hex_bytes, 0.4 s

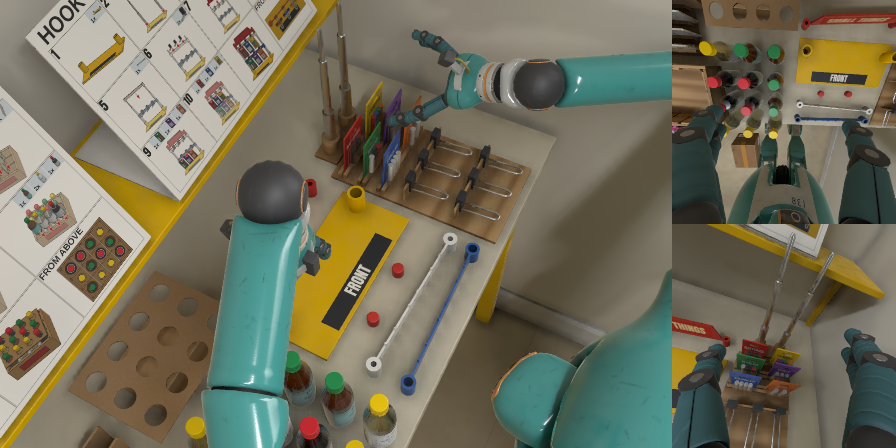R 63 953 865, -75 44 49, 34 -37 86, 126, tips 0 -75 146, 12 74 147, -12 74 147. L -106 885 441, 0 100 0, 48 0 88, 126, tips 0 75 145, 12 -74 147, -12 -74 147. Base. Camera 1208, -5 85 53, 100 6 0

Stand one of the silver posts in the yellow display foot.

83F73586983093CAF3000800800800800800800800800800800800800800800800000800800800800800800800800800800800800
